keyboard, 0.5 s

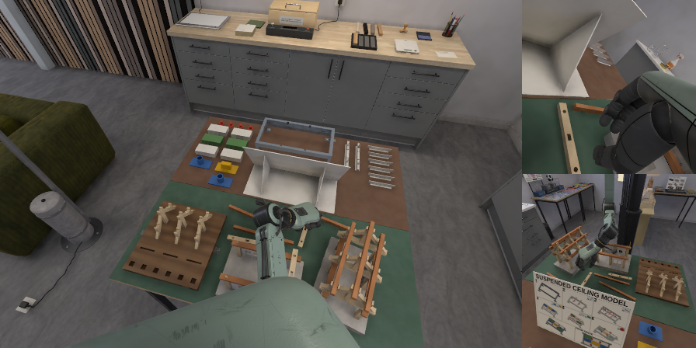R 164 849 468, 20 98 4, 86 -20 48, 29, tips 20 32 148, 31 80 150, 8 81 149, -13 48 80. Base. Head 72 50. Camera 948, 0 76 65, 100 0 0

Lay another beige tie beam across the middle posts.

> d4 f13 w4 i2 e20 j4
